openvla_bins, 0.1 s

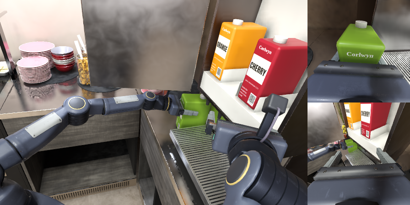R 190 46 450, 26 -25 93, 95 23 -20, 110. L 189 26 978, 96 15 24, 11 56 -82, 78. Camera 688, 8 -83 -56

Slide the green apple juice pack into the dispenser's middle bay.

128 128 128 128 128 128 255 126 126 126 128 128 128 157
